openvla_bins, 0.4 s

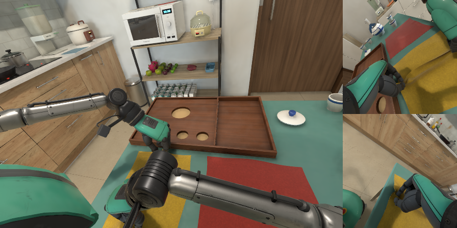R -92 258 379, 17 82 55, -92 -7 37, 0, tips 16 33 123, 17 52 124, 7 43 73, -10 40 64, -21 39 58. L -32 128 519, 16 80 58, -95 -4 32, 0, tips 16 -38 123, 17 -52 124, 7 -45 63, -10 -42 56, -22 -42 51. Base. Head 39 24. Camera 424, -17 -79 -59

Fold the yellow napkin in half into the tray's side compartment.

128 128 128 128 128 128 11 128 128 128 128 129 129 128 128 128 128 128 129 128 128 128 127 125 126 128 128 128 0 128 128 128 128 128 128 128 128 128 128 128 128 128 128 128 128 128 128 128 128
